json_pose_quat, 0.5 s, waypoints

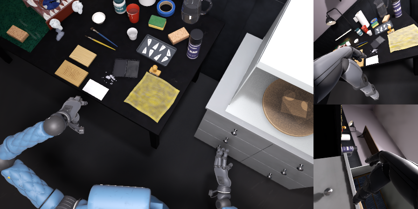R 482 -433 189, 89 -38 -26, 45 58 68, 96, tips 17 -13 122, 29 106 123, 6 107 125, -18 107 121. L 540 255 452, 0 0 -100, -100 0 0, 96, tips 17 13 122, 29 -106 123, 6 -107 125, -18 -107 121. Camera 219 -129 1598, 34 5 -94, 13 -99 -1
{"right": {"position": [0.482, -0.433, 0.189], "rotation": [0.597, 0.444, 0.657, 0.117], "gripper": 0.096, "thumb": [0.017, -0.013, 0.122], "index": [0.029, 0.106, 0.123], "middle": [0.006, 0.107, 0.125], "ring": [-0.018, 0.107, 0.121]}, "left": {"position": [0.540, 0.255, 0.452], "rotation": [0.000, 0.707, -0.707, -0.001], "gripper": 0.096, "thumb": [0.017, 0.013, 0.122], "index": [0.029, -0.106, 0.123], "middle": [0.006, -0.107, 0.125], "ring": [-0.018, -0.107, 0.121]}}

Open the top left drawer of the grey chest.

{"right": {"position": [0.515, -0.446, 0.159], "gripper": 0.082, "thumb": [0.017, -0.001, 0.124], "index": [0.028, 0.096, 0.125], "middle": [0.006, 0.098, 0.125], "ring": [-0.018, 0.097, 0.121]}, "left": {"gripper": 0.068, "thumb": [0.017, -0.005, 0.124], "index": [0.027, -0.087, 0.125], "middle": [0.006, -0.088, 0.125], "ring": [-0.016, -0.088, 0.121]}}
